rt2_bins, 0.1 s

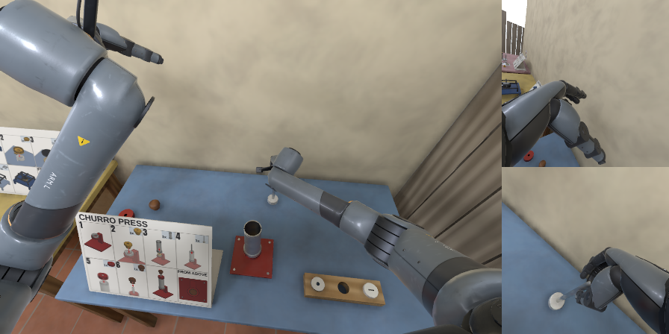R 692 -207 965, 0 -1 -100, 99 -15 0, 24, tips 17 28 122, 25 68 124, 6 68 124, -13 40 66. L 599 131 1499, 74 -45 -50, -58 -80 -13, 96, tips 17 13 122, 29 -106 124, 6 -107 125, -18 -107 121. Base. Camera 128 -13 1658, 67 -11 -74, -17 -99 0

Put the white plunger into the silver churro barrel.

0 128 128 128 128 128 128 194 128 128 128 128 125 128 128 125 128 128 128 128 128 128 128 128 128 128 0 128 128 128 128 128 128 128 128 128 128 128 128 128 128 128
